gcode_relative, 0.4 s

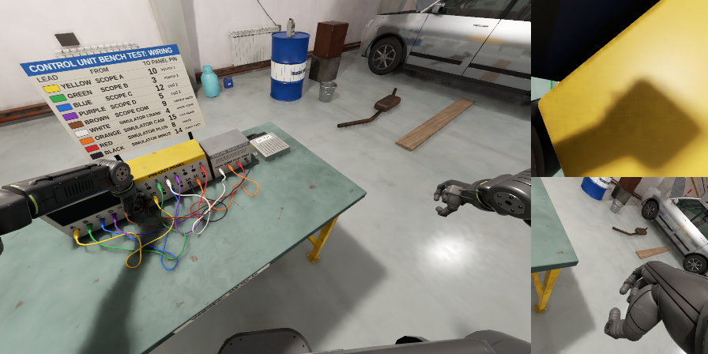R 383 -493 187, 3 4 -100, 87 -50 0, 13, tips 14 21 90, 14 58 92, 5 36 62, -8 34 55, -17 33 50. L 575 391 33, 36 -45 -82, 47 -67 57, 2, tips 10 -28 90, 15 -49 93, 5 -38 53, -8 -36 47, -19 -35 42. Base. Head -5 46. Camera 132 -8 604, 69 -6 -72, -9 -100 0

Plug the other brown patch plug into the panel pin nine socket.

T1 G91 G1 X-0.4 Y0.0 Z0.2 A0.0 B0.0 C0.0 S13.4
T2 G91 G1 X-25.2 Y1.5 Z25.3 A-0.5 B-0.4 C-4.4 S12.7
T2 M100 (thumb) 1.8 6.7 0.7
T2 M100 (index) -0.8 -9.2 -0.8
T2 M100 (middle) 0.0 1.0 4.6
T2 M100 (ring) 0.1 -0.2 2.6
T2 M100 (little) -0.3 1.0 2.6
